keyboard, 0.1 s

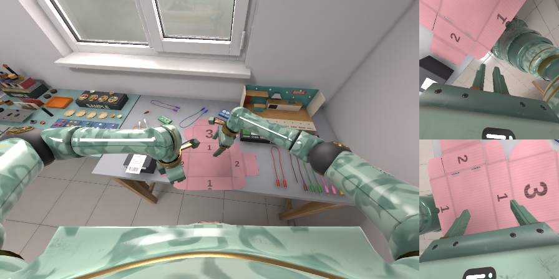R 28 569 369, -42 91 -1, -2 1 100, 90. L -112 491 188, 1 100 -4, 39 -5 -92, 18. Base. Head 0 54. Camera 651, 0 81 58, 100 0 0

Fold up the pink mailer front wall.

L> d15 f13 s3 e4 x8
